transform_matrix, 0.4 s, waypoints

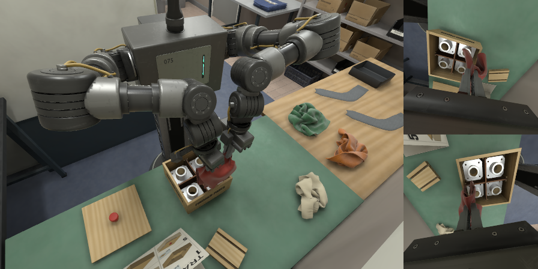R 483 -76 1085, -3 14 -99, -98 -20 0, 5. L 468 8 1086, 3 -14 -99, 98 18 0, 5. Base. Camera 761 -255 1639, -56 31 -77, 44 90 4
right matrix: 0.195 -0.980 -0.031 0.483 -0.970 -0.198 0.142 -0.076 -0.145 0.002 -0.989 1.085; gripper: 0.005
left matrix: -0.179 0.983 0.027 0.468 0.974 0.181 -0.136 0.008 -0.138 0.002 -0.990 1.086; gripper: 0.005
base: 0.000 0.000 0.000

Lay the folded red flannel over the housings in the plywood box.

right matrix: 0.198 -0.980 -0.029 0.483 -0.970 -0.200 0.136 -0.076 -0.139 0.002 -0.990 1.085; gripper: 0.002
left matrix: -0.183 0.983 0.028 0.468 0.974 0.185 -0.133 0.010 -0.136 0.003 -0.991 1.085; gripper: 0.004
base: 0.007 0.000 -0.082
